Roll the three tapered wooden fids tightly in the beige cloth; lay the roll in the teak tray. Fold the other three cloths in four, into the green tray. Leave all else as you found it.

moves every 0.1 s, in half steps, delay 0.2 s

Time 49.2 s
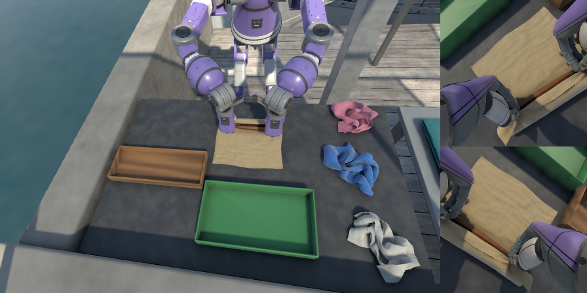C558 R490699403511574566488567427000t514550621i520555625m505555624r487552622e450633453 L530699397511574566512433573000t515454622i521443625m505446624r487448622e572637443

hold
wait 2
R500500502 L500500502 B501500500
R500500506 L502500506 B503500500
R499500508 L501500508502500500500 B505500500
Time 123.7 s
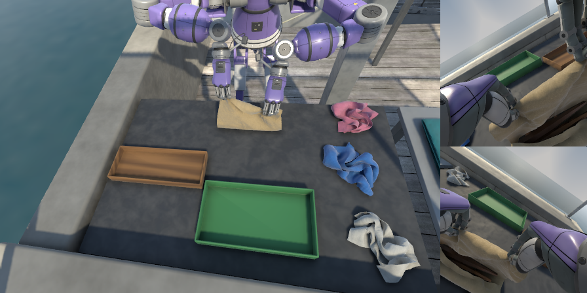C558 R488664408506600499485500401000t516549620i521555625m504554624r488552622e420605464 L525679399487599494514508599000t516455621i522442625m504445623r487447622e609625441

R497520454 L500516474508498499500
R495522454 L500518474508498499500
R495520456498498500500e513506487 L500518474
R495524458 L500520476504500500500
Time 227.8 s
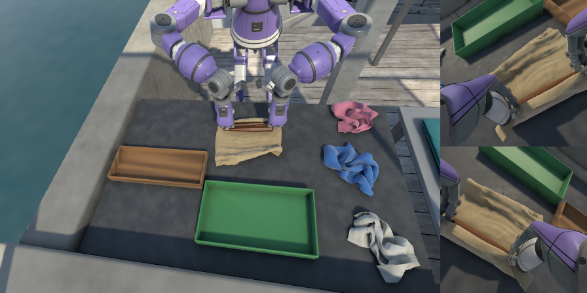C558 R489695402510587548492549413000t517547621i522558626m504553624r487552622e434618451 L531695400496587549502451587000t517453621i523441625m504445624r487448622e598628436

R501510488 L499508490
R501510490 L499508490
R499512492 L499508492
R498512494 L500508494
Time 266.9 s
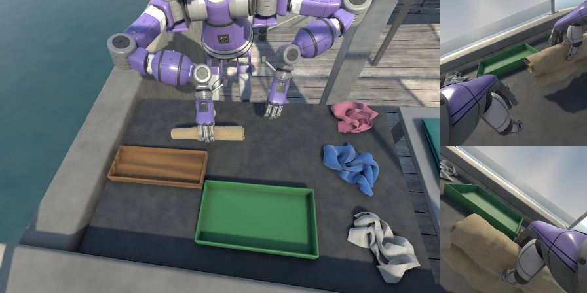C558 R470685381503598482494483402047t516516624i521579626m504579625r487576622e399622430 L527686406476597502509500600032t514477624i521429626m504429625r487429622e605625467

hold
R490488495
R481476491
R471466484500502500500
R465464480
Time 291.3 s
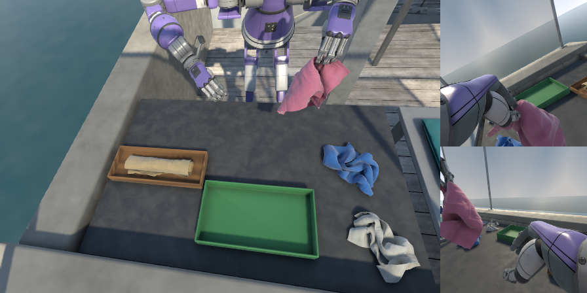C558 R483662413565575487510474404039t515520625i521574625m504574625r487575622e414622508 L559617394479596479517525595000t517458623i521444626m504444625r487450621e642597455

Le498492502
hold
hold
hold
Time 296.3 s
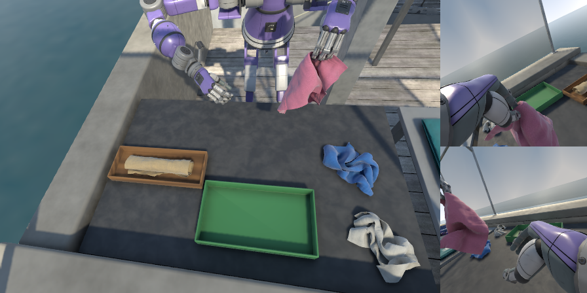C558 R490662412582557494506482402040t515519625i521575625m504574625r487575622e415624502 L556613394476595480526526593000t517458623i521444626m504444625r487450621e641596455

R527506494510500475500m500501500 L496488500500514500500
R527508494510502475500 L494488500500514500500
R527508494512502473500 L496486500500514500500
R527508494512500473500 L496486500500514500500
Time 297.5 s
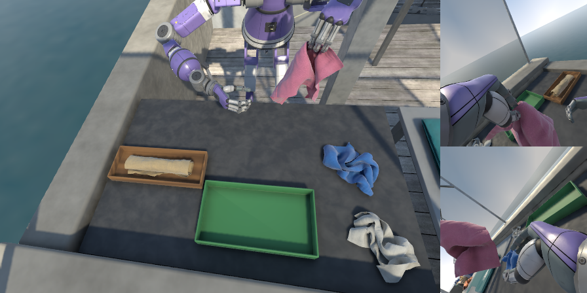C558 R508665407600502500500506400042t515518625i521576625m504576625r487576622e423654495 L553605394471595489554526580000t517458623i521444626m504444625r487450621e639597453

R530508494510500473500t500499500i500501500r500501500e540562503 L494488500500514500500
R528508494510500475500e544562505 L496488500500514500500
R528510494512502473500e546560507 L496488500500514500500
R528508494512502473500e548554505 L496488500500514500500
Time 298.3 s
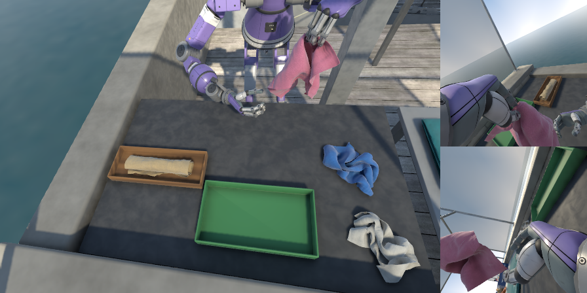C558 R519667405594465497504521402044t515517625i521577625m504576625r487577622e441678496 L550600394469595495569526567000t517458623i521444626m504444625r487450621e636597449

hold
hold
hold
hold
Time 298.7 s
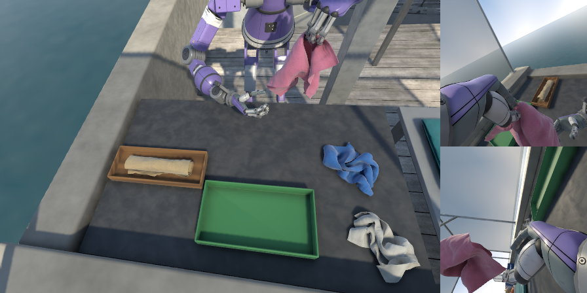C558 R522668404590457495506524403044t515517625i521577625m504576625r487577622e445682497 L550599394469595496572526564000t517458623i521444626m504444625r487450621e635597449

hold
hold
hold
hold
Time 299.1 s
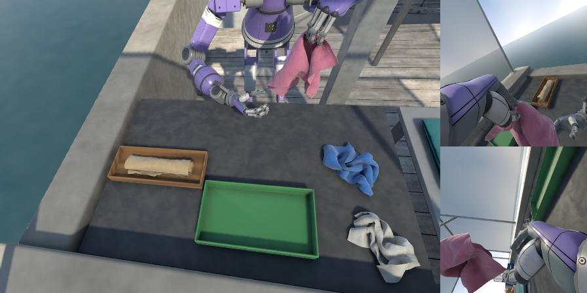C558 R522668404590457495506524403044t515517625i521577625m504576625r487577622e445682497 L550599394469595496572526564000t517458623i521444626m504444625r487450621e635597449

hold
hold
hold
hold
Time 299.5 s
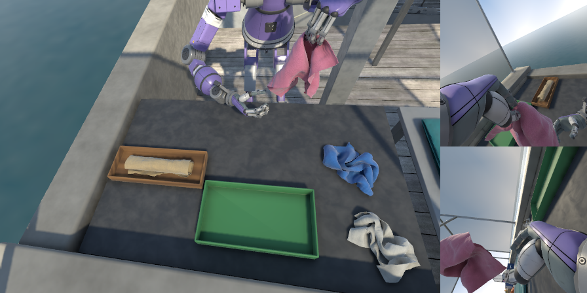C558 R522668404590457495506524403044t515517625i521577625m504576625r487577622e445682497 L550599394469595496572526564000t517458623i521444626m504444625r487450621e635597449

R508494499t500501500i500499500m500499500r500499500
R518488497t500503500i500497500m500497500r500497500e510506495
R528482496t501505500m500499500e517508491
R532480494t501511498i500494499m500497499r500495500e515506487
R532480494t500503500i500496500m500496500e513506485
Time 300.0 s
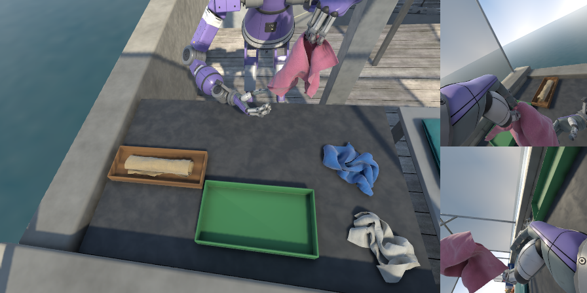C558 R524666404590457495506524403041t515519625i521575625m504575625r487576622e445682496 L550599394469595496572526564000t517458623i521444626m504444625r487450621e635597449

R530482496t500505499i500496500m500497500r500495500e513506487
R528484500t500498501i500500501m500499501r500498500
R522488500t500503500i500495500m500495500r500495500
R514494499
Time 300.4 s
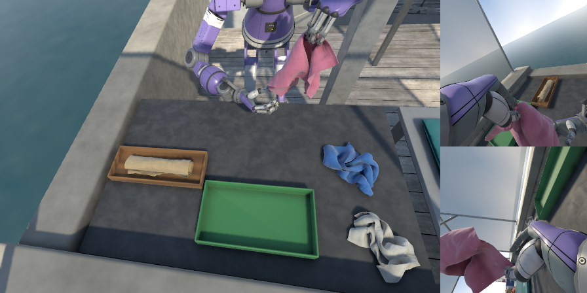C558 R530662402590457495506524403031t515525624i521570625m504571625r487571622e449684493 L550599394469595496572526564000t517458623i521444626m504444625r487450621e635597449

Rt500501500i500498500m500499500
R502500500t500507499i500496499m500499500e506504502
Rt500501500i500498500m500498500r500498500
Ri500499500m500499500r500497500
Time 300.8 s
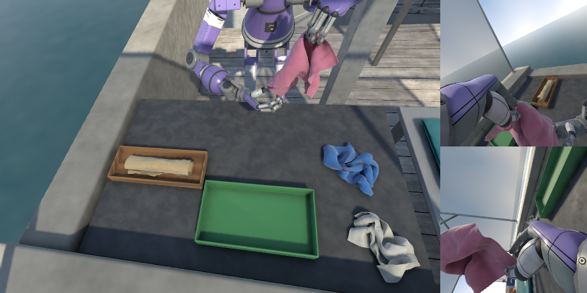C558 R534661402590457495506524403025t515527624i521567625m504568625r487566622e450684491 L550599394469595496572526564000t517458623i521444626m504444625r487450621e635597449

R500500500t500505499i500496499m500497499
Rt500500501i500498500m500498500
Rt500504499i500497499
Rt501511497i500494499m500496499
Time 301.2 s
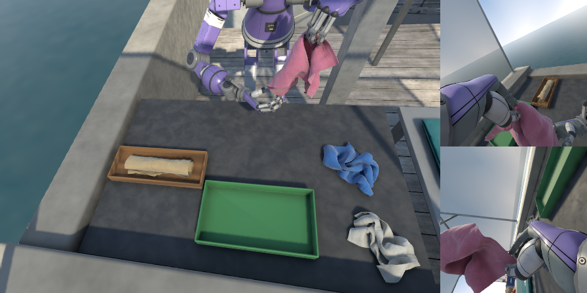C558 R534661402590457495506524403018t515531624i521563625m504566625r487564622e450684491 L550599394469595496572526564000t517458623i521444626m504444625r487450621e635596449

Rt500502500i500498500m500496500r500498500
Rt500501500i500501500m500499500
Rt500505499i500498500m500498500r500495500
Rt500498500i500501500m501500500r500497500
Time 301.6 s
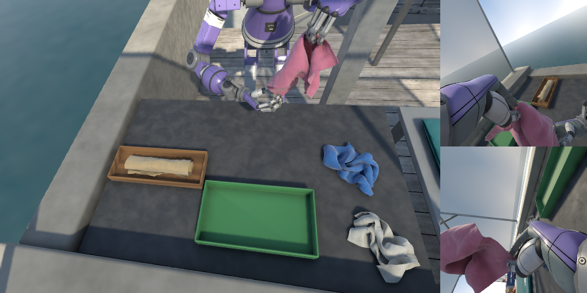C558 R534661402590457495506524403009t516537623i521559624m504562625r487563622e450684491 L550599394469595496572526564000t517458623i521444626m504444625r487450621e635596449

Rt500506498i500496499m500497499r500496500
Rt499495502i500502501m500499500r500502500
Rt500501500i500499500r500498500
Rt499495502i500502501m500500501r501500500
Rt500501500i500499500r500499500
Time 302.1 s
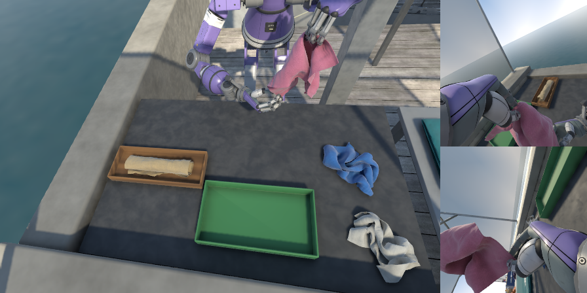C558 R534661402590457495506524403006t516538622i521558624m504560624r487558622e450684491 L550599394469595496572526564000t517458623i521444626m504444625r487450621e635596449

Rt501508498i500495499m500498499
Rt500499500i500501500m500499500
Rt501506498i500497499m500497499r500496500
Rt501512496i500494498m500496499
Rt502518493i499490497m500494498
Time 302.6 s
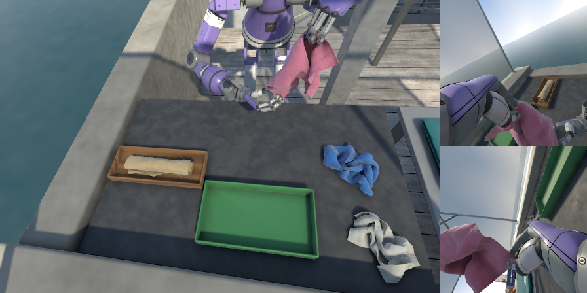C558 R534661402590457495506524403004t515539623i521557624m504559625r487558622e450684491 L550599394469595496572526564000t517458623i521444626m504444625r487450621e635596449

Ri499492497
Rt501512495r500499500
Rr500499500
Rt502514494i500490496m500496498
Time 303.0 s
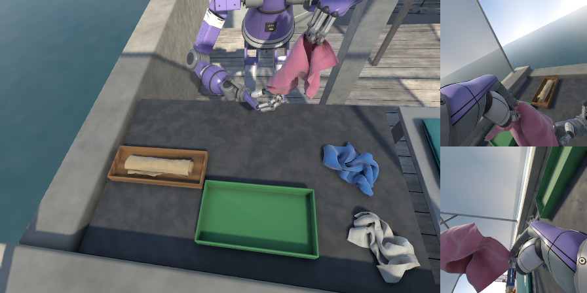C558 R534661402590457495506524403000t515544622i520556624m504555624r488554622e450684491 L550599394469595496572526564000t517458623i521444626m504444625r487450621e635596449

Rr500499500
hold
Ri499489496m501496499
Rt502514494
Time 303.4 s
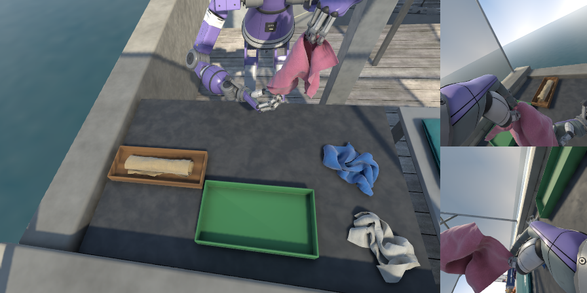C558 R534661402590457495506524403000t515544622i521556624m504555624r488553622e450684491 L550599394469595496572526564000t517458623i521444626m504444625r487450621e635596449

hold
Rt502515494r500499500
Rm500496498
hold
Ri500488496
Rm500495498
hold
Rt502516493r500499500
hold
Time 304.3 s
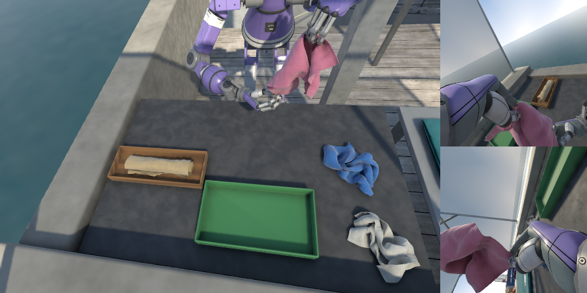C558 R534661402590457495506524403000t516544622i521556625m504555624r488552622e450684491 L550599394469595496572526564000t517458623i521444626m504444625r487450621e635596449

R498498500
R488496499497500508500 L506504500502498500500
R478492500493498516500i499488495 L516508501502496502500
R468488500490494523500 L524512500504494504500
R464482499488494529500 L528512500506492506500
R462480499488494531500 L528514500506492506500
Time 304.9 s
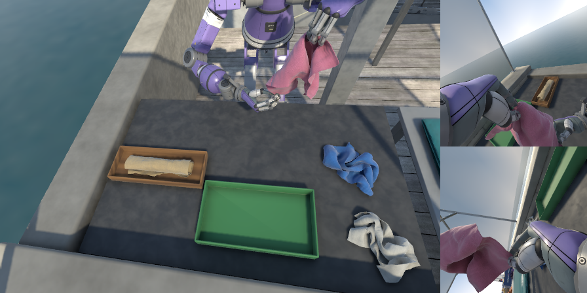C558 R531660402592462497506522403000t516544622i522556625m504555624r488551622e446681490 L551600395469595497571526565000t517458623i521444626m504444625r487450621e636597450

R462476499488494533500 L528516502506492504500
R464476499490496533500 L526516502506492504500
R466474498490498531500 L526518502506492506500
R470472498490498533500 L526518500506492506500
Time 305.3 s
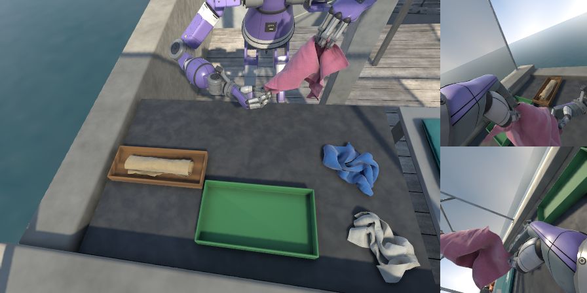C558 R524657403599484504506515401000t516544622i522556625m504555624r488551622e434666487 L557603395465594498566526570000t517458623i521444626m504444625r487450621e641601453

R474470500490498533500 L524518502506492506500
R476468498490500531500 L522516502506492506500
R476464498490500533500 L524518500505490508500e521512522
R478464498490500533500e480426497 L524518500505492508500e523510522
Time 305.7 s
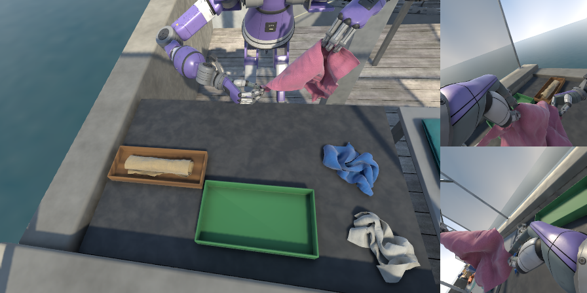C558 R517652403600508505504509401000t516544622i522556625m504555624r488551622e424649485 L562606395461592500561526575000t517458623i521444626m504444625r487450621e646604456

R480460499490502533500 L524518502506492506500
R480456499490502533500 L522520502504492506500
R482454499492502533500 L520522501503490508500
R484456497492502533500 L520520501505490508500
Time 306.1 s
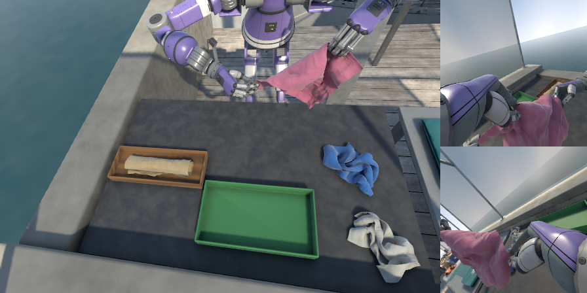C558 R512645402595532503502502400000t516544622i522556625m504554624r488551622e420634484 L567610395456590501554526580000t517458623i521444626m504444625r487450621e650607460

R486454495490504533500 L518522501505492508500
R490454495490504533500 L514522501505492508500
R496454498492504533500 L510524501505494508500
R500456498494502534500 L508526501505494510500
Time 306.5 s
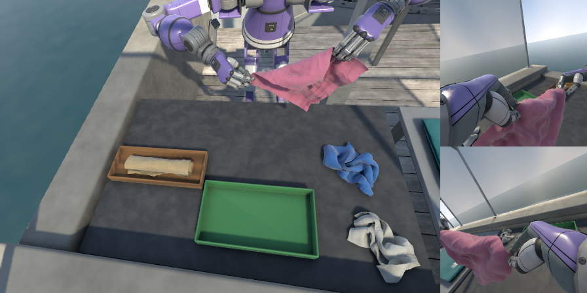C558 R509637402585552499501497400000t516544622i522556625m504554624r488551622e420626483 L571614395451587501548526584000t517458623i521444626m504444625r487450621e654610465

R502458496494504534500 L504528502505494512500
R504458496492504533500 L502532504507494513500
R504458498492504533500 L500534504509494513500
R506460496494506534500e524454466 L498534504509494515500
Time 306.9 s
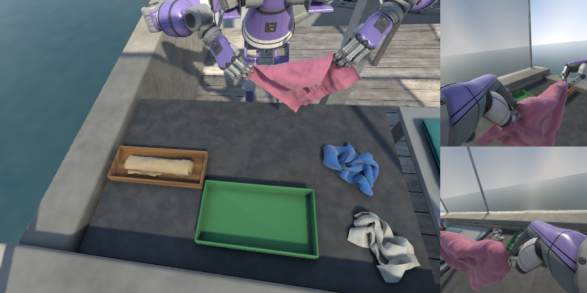C558 R507628401567574492499491400000t516544622i522556625m504554624r488551622e422620477 L573620396444583502541526588000t517458623i521444626m504444625r487450621e656614468

R508460497494508534500 L496538504509494517500
R508460497494508532500 L494540504509494517500
R510462497496508532500 L492544505509496517500
R512460495496510532500 L489542507509496519500
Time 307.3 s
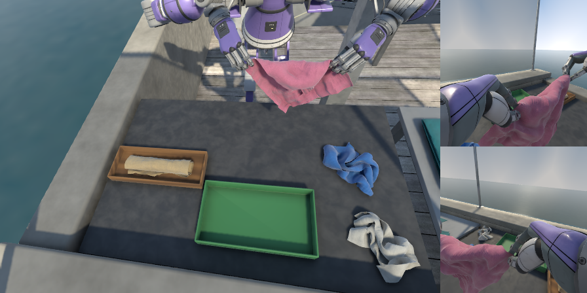C558 R507620400549586487498486401000t516544622i522556625m504554624r488551622e427611470 L572626396436577504535524590000t517458623i521444626m504444625r487450621e658616472

R514464495494510532500 L490542505509496519500
R512470497494508526500 L490536503507496515500
R508480499497504518500 L492524503505498508500
R504490500499502508500 L494512502
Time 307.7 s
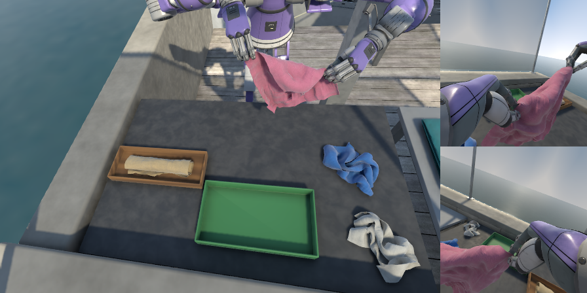C558 R509611398524595480495481402000t516544622i522556625m504554624r488551622e436601462 L569636398425566507528522593000t517458623i521444626m504444625r487450621e659621474

hold
hold
L500500500500500502500
hold
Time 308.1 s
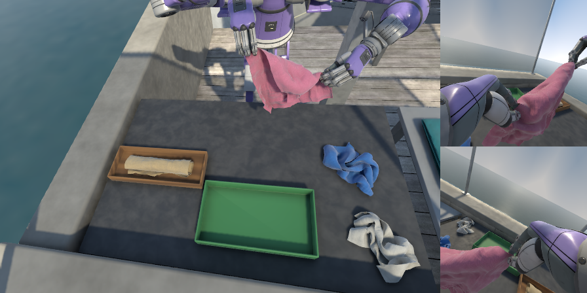C558 R510609398516596479494479402000t516544622i522556625m504554624r488551622e439597460 L568639398423563508527521594000t517458623i521444626m504444625r487450621e659622474

hold
hold
hold
hold
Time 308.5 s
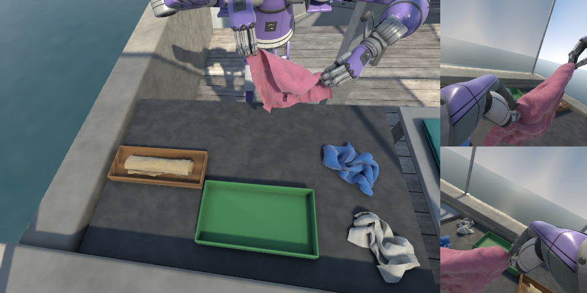C558 R510609398516596479494479402000t516544622i522556625m504554624r488551622e439597460 L568639398422563508526521594000t517458623i521444626m504444625r487450621e660622474

hold
hold
hold
hold
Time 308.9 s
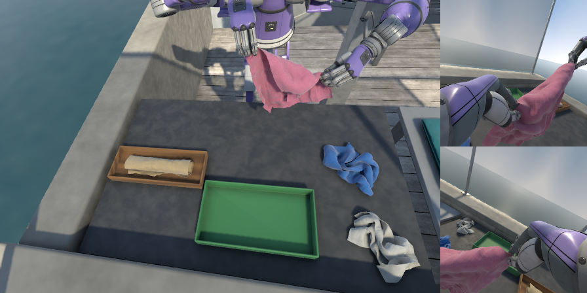C558 R510609398516596479494479402000t516544622i522556625m504554624r488551622e439597460 L568639398422563508526521594000t517458623i521444626m504444625r487450621e660622474

hold
L494502502
R500498500500500502500 L486506501502500500500t500490496i499509496m500504498r500498501
R500498500500500504500 L480510501504500502500t499499499i499503498m500500499r500494501
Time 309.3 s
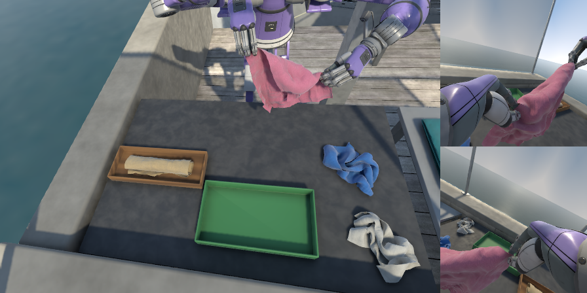C558 R510609398516596479494479402000t516544622i522556625m504554624r488551622e439597460 L568639398422563508526521594000t517458623i521444626m504444625r487450621e660622474

R500498500500502504500 L480514501t498506501i500498499m500498500r500491500
R500496500500502506500 L484518501504498504500t498510501i500495500m500495500r501492499
R502496500502502506500 L486520501503498508500t499509502r500495500
R502496500502502506500 L490522501505498508500t500508501i500494501m500494501r500494500
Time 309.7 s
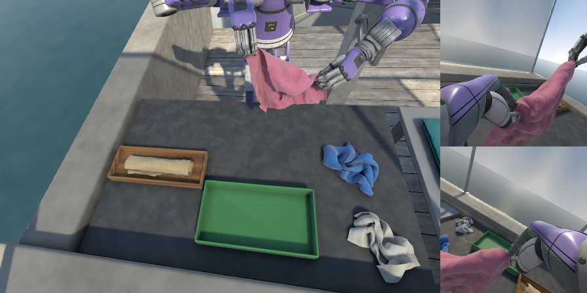C558 R510608398514597478494479402000t516544622i522556625m504554624r488551622e440597460 L564641398422562509526519595001t516460623i521444625m504443625r487445622e659622472

R502498500499502508500 L494522500505498508500t500503500i500497500m500497500r500496500
R502496500499502510500e510484501 L498524502505498510500t500504500i500495500m500495500r500494500
R504496500501500510500 L504528504505496510500t500501500i500499500m500499500r500498500e505508508
R506494500501502510500 L511528513505492512500t500505500i500495500m500495500r500495500
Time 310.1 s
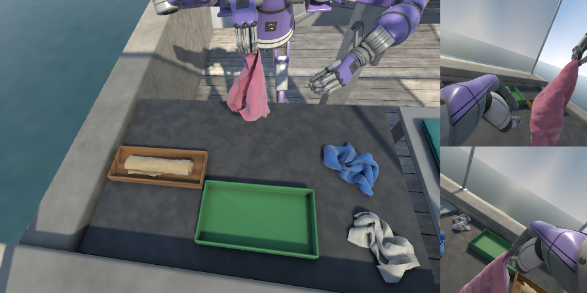C558 R510608398508597479494479402000t516544622i522556625m504554624r488551622e442595459 L562646399418556510523517596018t515470624i521437625m504437625r487437621e658624472

R508494501499502510500 L517528519505488516500t500502500i500498500m500498500r500498500
R512496499499502512500 L516534527505488518500t500506500i500494500m500494500r500494500
R512496499501504514500 L516534529505486520500t500502500i500498500m500499500r500498500
R510498499501504512500 L510530527505488518500t500506500i500494500m500495500r500494500
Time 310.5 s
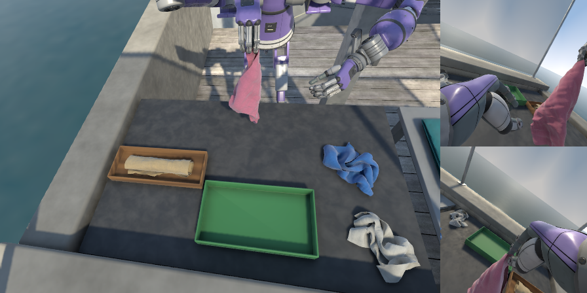C558 R511607398500598479494479402000t516544622i522556625m504554624r488551622e445592458 L564652402412546506515515598025t515473624i521433625m504433625r487433621e660627476

R508498501499502508500 L502524524503490514500i500496500
R506498500500500506500 L494520522503492514500r500497500
R504496500502502506500 L492520522503490514500i500499500
R506498498501502508500 L488522523503490516500t500502500i500499500m500498500r500499500
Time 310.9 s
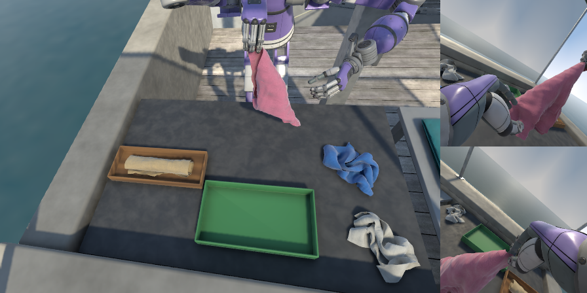C558 R513606398492598479494479402000t516544622i522556625m504554624r488551622e450589456 L566657407406535500505514599036t515479624i521427626m504428625r487427621e662632483

R508498499499502508500 L480520529503490518500i500499500
R508498501499502508500 L474522532503488520500t500502500i500498500m500498500r500498500
R508496501501502508500 L463522537502486522500
R506496500501500508500 L461522537502488522500
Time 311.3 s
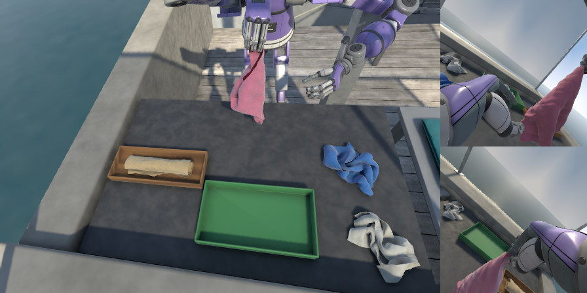C558 R514606398487597480494479402000t516544622i522556625m504554624r488551622e453587455 L563660411403525494497512599039t515480624i521426626m504426625r487426621e662642489

R500498506498498498500 L502498506500500500500 B500500500
R496502504
hold
hold
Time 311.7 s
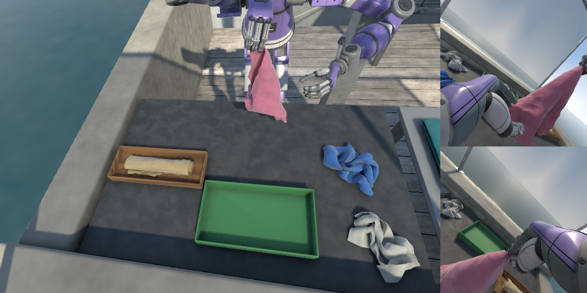C558 R514606398485597480494479402000t516544622i522556625m504554624r488551622e454586454 L561661413403521492494512599041t515481624i521425626m504425625r487425621e661646490

hold
hold
hold
hold
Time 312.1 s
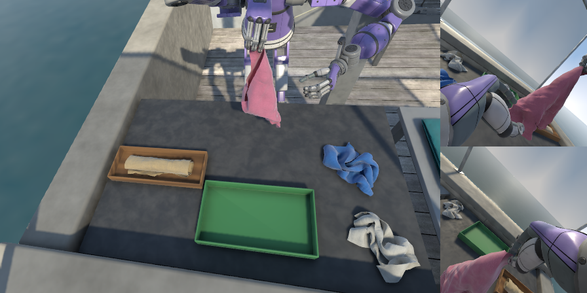C558 R514605398485597480494479402000t516544622i522556625m504554624r488551622e454586455 L561661413403521492494512599041t515481624i521425626m504425625r487425621e661646490

hold
hold
hold
hold
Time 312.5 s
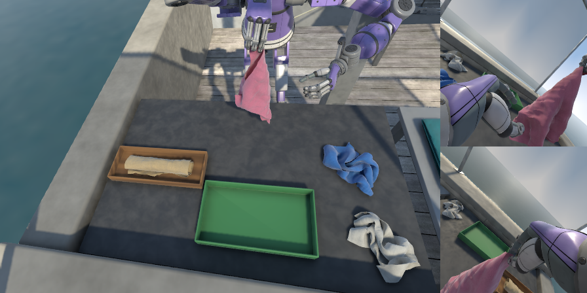C558 R514606398485597480494479402000t516544622i522556625m504554624r488551622e454586454 L561661413403521492494512599041t515481624i521425626m504425625r487425621e661646490

hold
hold
hold
hold
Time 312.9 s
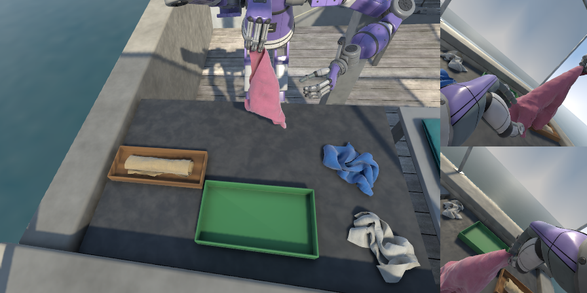C558 R514606398485597480494479402000t516544622i522556625m504554624r488551622e454586455 L561661413403521492494512599041t515481624i521425626m504425625r487425621e661646490

hold
hold
hold
hold
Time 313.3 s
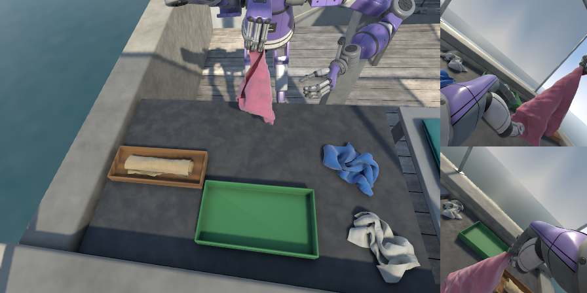C558 R514606398485597480494479402000t516544622i522556625m504554624r488551622e454586455 L561661413403521492494512599041t515481624i521425626m504425625r487425621e661646490

hold
hold
hold
hold
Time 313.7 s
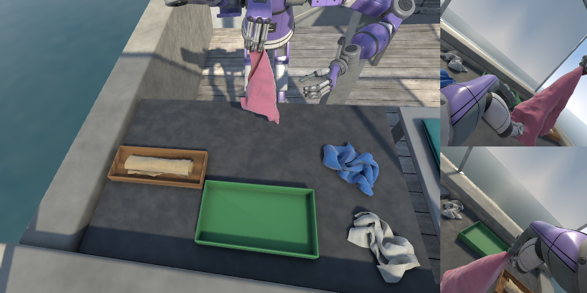C558 R514606398485597480494479402000t516544622i522556625m504554624r488551622e454586455 L561661413403521492494512599041t515481624i521425626m504425625r487425621e661646490

hold
hold
hold
hold
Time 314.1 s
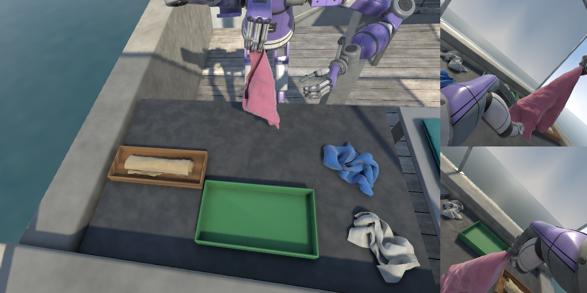C558 R514606398485597480494479402000t516544622i522556625m504554624r488551622e454586455 L561661413403521492494512599041t515481624i521425626m504425625r487425621e661646490

hold
hold
hold
hold
